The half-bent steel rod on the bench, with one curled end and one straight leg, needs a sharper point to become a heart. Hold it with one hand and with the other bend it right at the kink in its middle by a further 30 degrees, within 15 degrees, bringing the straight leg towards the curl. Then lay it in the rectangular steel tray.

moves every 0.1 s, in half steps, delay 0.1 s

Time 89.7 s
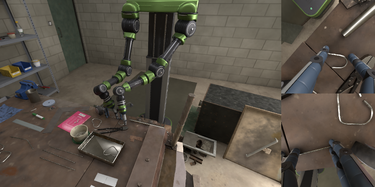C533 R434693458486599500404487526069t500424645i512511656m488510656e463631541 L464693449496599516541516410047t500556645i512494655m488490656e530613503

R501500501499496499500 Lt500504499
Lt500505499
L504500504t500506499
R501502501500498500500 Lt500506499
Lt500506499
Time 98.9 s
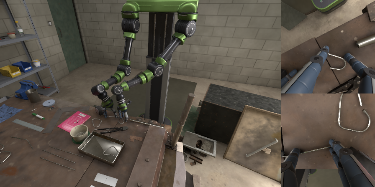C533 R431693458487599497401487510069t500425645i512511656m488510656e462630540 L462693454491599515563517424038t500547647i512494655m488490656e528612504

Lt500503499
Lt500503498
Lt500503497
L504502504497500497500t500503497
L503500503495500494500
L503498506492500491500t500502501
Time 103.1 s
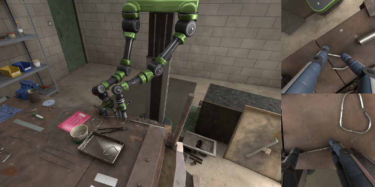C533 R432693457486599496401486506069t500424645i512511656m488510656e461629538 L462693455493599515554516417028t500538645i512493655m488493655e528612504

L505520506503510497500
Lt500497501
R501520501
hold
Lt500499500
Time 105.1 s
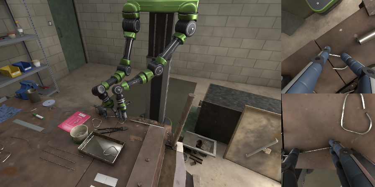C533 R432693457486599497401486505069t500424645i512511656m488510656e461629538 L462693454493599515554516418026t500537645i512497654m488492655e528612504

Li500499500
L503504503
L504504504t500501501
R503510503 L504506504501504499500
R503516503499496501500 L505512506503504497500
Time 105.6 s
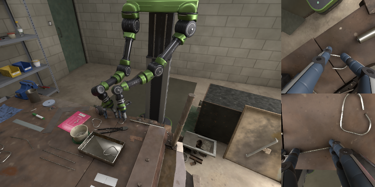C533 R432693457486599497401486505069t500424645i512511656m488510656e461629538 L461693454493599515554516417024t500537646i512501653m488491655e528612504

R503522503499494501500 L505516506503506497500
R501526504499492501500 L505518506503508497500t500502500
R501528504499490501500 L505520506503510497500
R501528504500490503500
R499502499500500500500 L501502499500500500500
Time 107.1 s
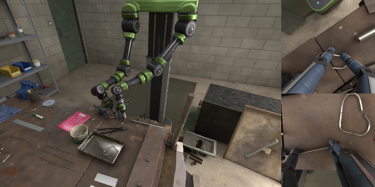C533 R431693456486599496401487506069t500424645i512511656m488510656e461629538 L461693454494599515555516418021t500536647i512506651m488490656e527612504

Lt500500496
Lt500501496
hold
hold
R503500503500502500500 L506500503503498503500t500499504i500499500
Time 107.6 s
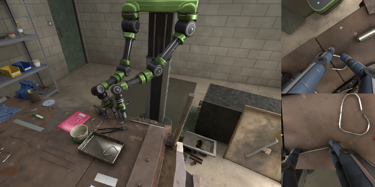C533 R431693457486599496401486506068t500425645i512511656m488509656e461629538 L461692454494599515555516418021t500537643i512506651m488490656e527611504

R503500503500504500500 L507502502507496505500t500497504
R501500504500506500500 L507504502507486505500
R503498503500506500500 L506500500504478504500
R503490503 L504488502501476501500
R503484503 L504482502i500495502
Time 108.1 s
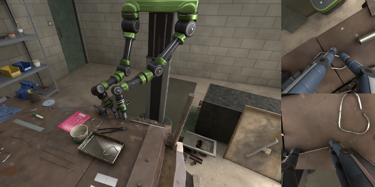C533 R431692457486599497401486508068t500425645i512511656m488509656e461630539 L461693453490598517561519423016t500534646i512511650m488490656e527611503

R503484503
hold
hold
hold
R503498500 L506496503
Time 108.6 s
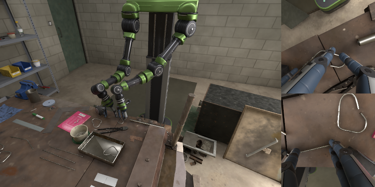C533 R431690457486599497401487509068t500425645i512511656m488509656e461630539 L461691453489598516565519426018t500534646i512509651m488490656e528611503

R503490486502496496500 L508488500496506498500
R504480472503492489500 L513478496489512497500
R505474458506488483500 L516472494485518495500
R506474454506486483500 L516470494485520495500
R506480465506490486500 L513478496487514495500
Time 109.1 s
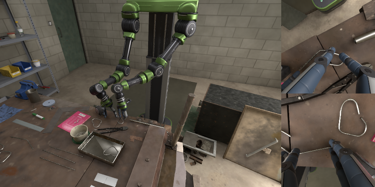C533 R432688453492600498400492505068t500425645i512511656m488509656e458626532 L462688452492599512561515422018t500534646i512508651m488490656e530614505

hold
L507494502496504498500
hold
hold
hold
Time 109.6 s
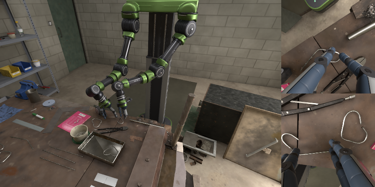C533 R432686449497600500400497501068t500425645i512511656m488509656e456623528 L464686452494599508557510418018t500534646i512508651m488490656e531616507

hold
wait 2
Lt500502501i500494502m500497501
Lt500511503i500476506m500482502
Lt500525503i500447506m500462500
Lt500534499i500431499m500451494
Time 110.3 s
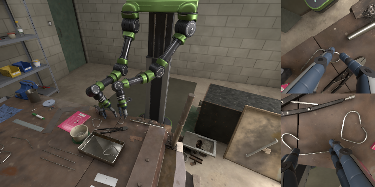C533 R432686449497600500400497501068t500425645i512511656m488509656e456623528 L464686452494599508557510418033t500540648i512499654m488481657e531616507

Li500436492m500455491
Lt500519496i500460491
Li500480493m500481493
Li500486494
Li500489494
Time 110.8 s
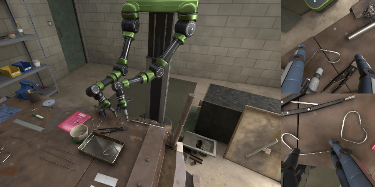C533 R432686449497600500400497501068t500425645i512511656m488509656e456623528 L464686452494599508557510418125t500575646i512436652m488430648e531616507

Ri500501500m500502500 Li500494496
Ri500513501m500514501 Li500495496
Ri500532501m500534501 Li500495496
Ri500553494m500553496 Li500495497
Rt500500501i500551490m500555491
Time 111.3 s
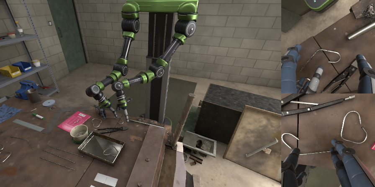C533 R432686449497600500400497501084t500425645i512529657m488523658e456623528 L464686452494599508557510418126t500575645i512428648m488426647e531616507

Rm500543489
Ri500519493m500523491
Rm500512494
hold
hold
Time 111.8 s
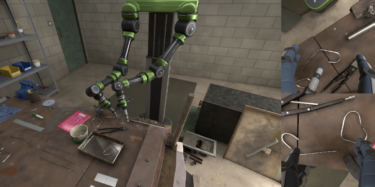C533 R432686449497600500400497501126t500424646i512573647m488572647e456623528 L464686452494599508557510418126t500575645i512426647m488426647e531616507

Rt500508500i500493500m500494500 Lt500492500i500507500m500507500
Rt500512500i500488500m500488500 Lt500488500i500512500m500512500
Ri500488500m500489500 Lt500488500
Rt500510499i500489499m500490499 Lt500489499i500510499m500510499
Rt500510499i500489499m500490499 Lt500489499i500510499m500510499
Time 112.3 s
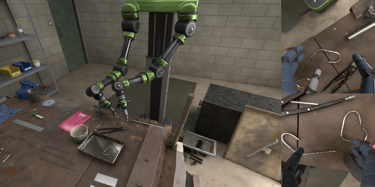C533 R432686449497600500400497501108t500436646i512561647m488561647e456623528 L464686452494599508557510418108t500563646i512438647m488438647e531616507

Rt500511500i500489500m500489500 Lt500489500i500511500m500511500
Rt500512500i500488500m500488500 Lt500487500i500512500m500512500
Rt500512500i500487500m500488500 Lt500487500i500512500m500512500
Rt500511500i500488500m500488500 Lt500488500i500512500m500512500
Rt500512500i500488500m500488500 Lt500488500i500512500m500512500
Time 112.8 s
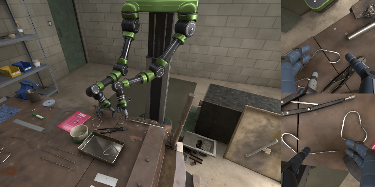C533 R432686449497600500400497501074t500453646i512544646m488545647e456623528 L464686452494599508557510418073t500545645i512455647m488455647e531616507

Rt500512500i500488500m500488500 Lt500488500i500512500m500512500
Rt500511500i500495500m500494500 Lt500488500i500512500m500512500
Rt500505500i500495500m500495500 Lt500489500i500512500m500512500
Ri500499500m500499500 Lt500495499i500504499m500504499
Rt500506498i500494499m500494499 Lt500498500i500502500m500502500
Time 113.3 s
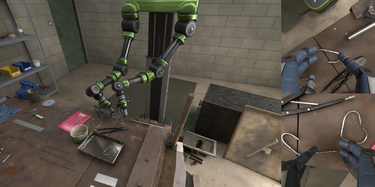C533 R432686449497600500400497501049t500467646i512532646m488533647e456623528 L464686452494599508557510418039t500528645i512472647m488472647e531616507

Rt500502500i500499500m500499500 Lt500496499i500503499m500503499
Rt500507499i500496500m500495500 Lt500489497i500509498m500509498
Rt500499501i500500501m500500501 Lt500499500i500501500m500501500
Lt500495499i500504499m500504499
Ri500501500m500501500 Lt500505502i500498501m500498501
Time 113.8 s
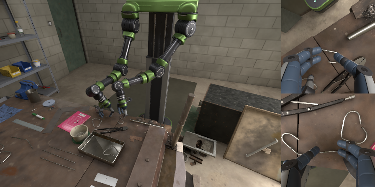C533 R432686449497600500400497501041t500471645i512529647m488529647e456623528 L464686452494599508557510418028t500522644i512477646m488477645e531616507

Li500499501m500499501
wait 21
L503500503
R503500506
R504502510497502500500 L501502501499498499500
R506502516496504498500 L500502503496498496500
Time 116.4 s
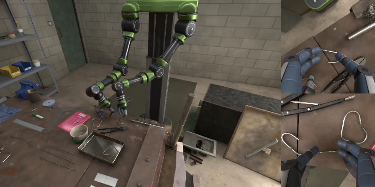C533 R432686449497600500400497501043t500469646i512530646m488530647e456623528 L464686452494599508557510418033t500525645i512475647m488475646e531616507

R509504522496506498500 L500504503495496494500
R512508527496508496500 L500508503493496493500
R511510530496508496500 L500510503495494491500
R513514532496508496500 L499512501493494490500
R511516530494508497500 L499514501493494493500
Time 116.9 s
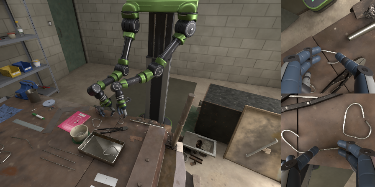C533 R434688454499600498400499506043t500469646i512530646m488530647e458627534 L463687452499600505560504420033t500525645i512475647m488475646e527613506

R510518526494508497500 L500518503493496493500
R508522520 L501522504
R505524514 L504524504
R504524507 L506522503
hold
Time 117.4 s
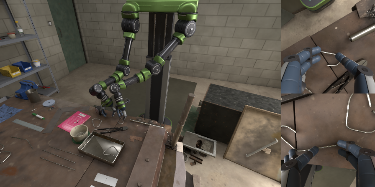C533 R435692457500600495400501509043t500469646i512530646m488530647e460629538 L462692452502600502561500421033t500525645i512475647m488475647e523609505

hold
hold
hold
R504500502t500497500i500503500m500503500 L506500503501500499500
R504502502499500501500t500496500i500504500m500504500 L504502502503504497500
R504506502 L504506502503506497500
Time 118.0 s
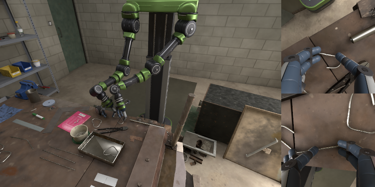C533 R435693457500600495400500509047t500468646i512532646m488532647e460629538 L462693452503600502561500421033t500525645i512475647m488475646e522608505

R504510502499498501500t500497500 L504508502504508499500
R504512502499496501500 L506508503503510500500
R504510502499494501500 L506508503501510499500
R504510502499494501500t500498500 L506508503501510499500
R504512502499494501500 L506510503501510499500
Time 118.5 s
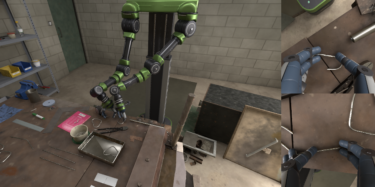C533 R435695457499600494400500507051t500466646i512533646m488534647e460629538 L462695451504600504556501417033t500525645i512475647m488476646e521606504

R504514502499492501500 L506512503501510499500
R504516502499490501500 L507514505501510499500
R504516502500490500500t500498499 L507514505503510500500t500501501
R503516500500488500500 L507514505503512500500m500499501
hold
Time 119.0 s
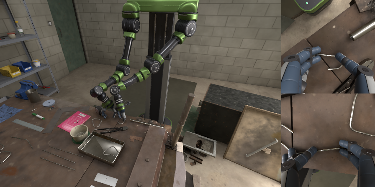C533 R435695457499600494400500505051t500466645i512533646m488534646e459628537 L462695451504600503553501415032t500525645i512475647m488476646e520605503

Rt500498500
R506514500t500498501m500501502
Lt500502501
Lm500499502
Lt500502502
R506516500499488501500t500498501m500502502
L506516503501514499500m500498502
R506518500499486501500 L507518505
R504520502499484501500m500502502 L507520505503518497500
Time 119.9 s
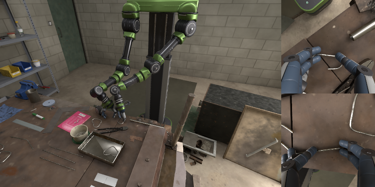C533 R435695457499600495400499505051t500466645i512533646m488533646e459628537 L462695451504600503553501415032t500525646i512475647m488476647e521606504

Lt500503501
R504522499497482500500 L507522505503520497500m500497501
R504524499499480499500m500502502 L507522505501522499500
hold
hold
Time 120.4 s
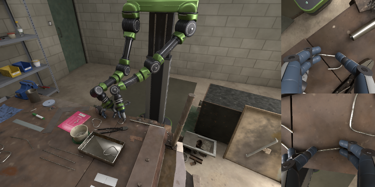C533 R435695457499600495400500505051t500465645i512533646m488533646e459628536 L462695451504600503553500415032t500525646i512475647m488476646e521606504

hold
Rt500497501
hold
Rm500503503
L507522505t500504501m500496502
R506526500497478500500 L507522505503524497500
L507524505
R506528500499476499500 L507524505503526497500
R506530500499476499500 L507526505503526497500
L505526506503524497500t500504501m500491503
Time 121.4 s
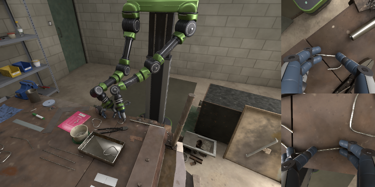C533 R435695456499600495400499503051t500466646i512533646m488534647e459628536 L462695451504600502551500414030t500525645i512475647m488481645e521606504

R504532502497476497500m500503502 L505528506502526496500m500490503
Lm500488504
Lm500487504
Lm500486504
Rt500496500 Lm500485504
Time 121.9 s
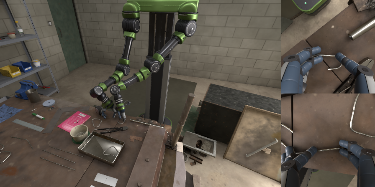C533 R435695457499600494400500503051t500465645i512533646m488534646e459628536 L462695451505600502551500414030t500525645i512475647m488480645e520605503

Lm500484504
Lm500483505
Rt500496501 Lm500482505
Lm500481505
L505528509503528497500m500480505
R506532500499474499500m500504503 Lm500479505
L505528509503530497500m500478505
R506532500499472499500 Lt500505501m500477505
L504528510503532497500m500476505
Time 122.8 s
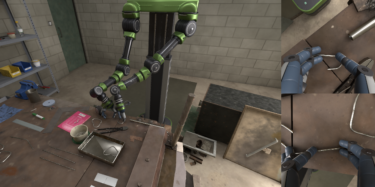C533 R435695456499600495400500503051t500465645i512533646m488534646e459628536 L462695451504600502551500414030t500525645i512475647m488480645e521605503

Lm500475505
Lt500505502m500473505
Rm500504503 Lm500472505
Rm500504504 Lm500471505
Rt500496502 Lm500470505
Lm500469505
Lt500506501
R506532500497470497500 Lm500468504
Rt500495501 L504528510503534497500m500467504
hold
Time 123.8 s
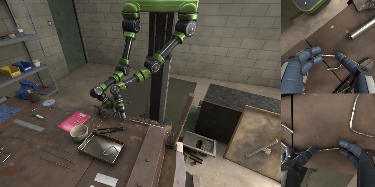C533 R435695456500600495400500503051t500466646i512533646m488534647e459628536 L462695451504600502551500414030t500525646i512475647m488480645e521605504

R506534500497468497500 L502528511502536496500t500507501m500466504
Rt500495500 Lm500465504
Rm500505503
Lm500464503
Rm500505503 Lm500463503
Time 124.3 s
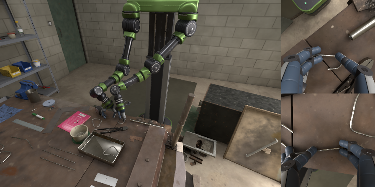C533 R435695456499600495400499503051t500465646i512533646m488534647e459628536 L462695451504600502551500414030t500525645i512475647m488480645e521606504

R506532500497468497500
Lt500507501m500462503
hold
Lt500508501m500461503
hold
R506534500497466497500 Lm500460502
L502528511503538494500m500459502
hold
L502528511m500459502
Rt500494501m500506503 Lm500458502
Lt500509502
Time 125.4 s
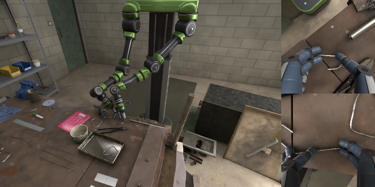C533 R435695456499600495400499503051t500465645i512533646m488534646e459628536 L462695451505600502551499414030t500525645i512475647m488480645e520605503

L502528511503538497500
Lm500457502
Rm500506503
hold
Lt500510502m500456502
R506534500499468499500 L502528511503536497500
R506532500499472499500 L504528510503532497500m500456501
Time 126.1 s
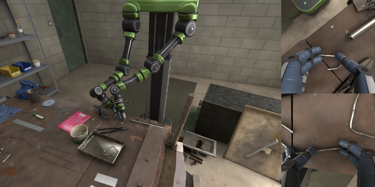C533 R435695456500600495400500503051t500465645i512533646m488534646e459628536 L463695451505600502551499414030t500525645i512475647m488479645e521605503

R504532502499476499500 L502526509503526497500
R503530500497480500500m500506503 L504524507503520497500t500511502m500455501
R503528500497486500500 L503522506503516497500
R503526500497490500500 L503518506501510499500t500512502
R501524501499492499500 L503514506501508499500t500513502
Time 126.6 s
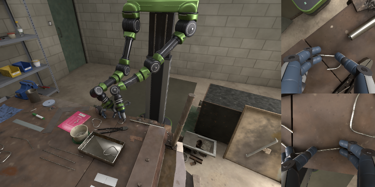C533 R435695456499600495400499503051t500465645i512533646m488534647e459628536 L463695451505600502551499414030t500523645i512475647m488478645e520604503

R501522501499494499500 L503510506501506499500
R503520503499496499500 L504508507501506499500t500512502m500462500
R503518503m500507502 L507506507t500494499i500502500m500499501
R504518504 Lt500486497i500506498m500521498
Lt500485497i500508498m500526498
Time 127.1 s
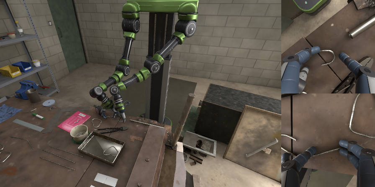C533 R435695456499600495400499503053t500464646i512533646m488534647e459628536 L462695451504600503551500414047t500528646i512476647m488452647e521605504

Rt500496500 Lt500489497i500506498m500524498
Rt500497500 Lt500496499i500502500m500514499
Lt500499500
Rt500498500 Lm500506500
R503516503499500499500 L508500503500500500500t500510502i500492501m500500501
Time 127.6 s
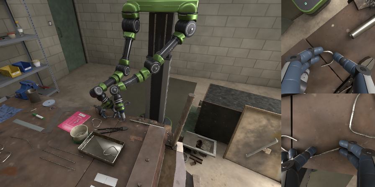C533 R435695456499600495400499503053t500463646i512533646m488534647e459628536 L462695451505600503550500413025t500519644i512480646m488473646e521606504

R500508500499508499500t500499500 L508492500505502506500
R499498496499516499500 L506482500512506510500
R499496496499516499500 L495476507521512514500m500499501
R500496497499512499500m500503500 L482476519525518515500
Rt500504500i500497500m500495499 L476484527526522514500
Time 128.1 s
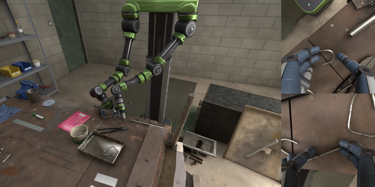C533 R435694455498600495400499510056t500463645i512533646m488538648e459629537 L461692451499599511545510412039t500528646i512473646m488472647e526611504

Rt500508499i500494500m500490498 L473492530525524512500
Rt500510498i500493499m500490498 L483502523519522509500
Rt500499500i500502500m500501499 L494510514514522506500
Rt500496501i500505500m500504500 L504512502508520503500
R504500502499502501500 L510510491504522502500
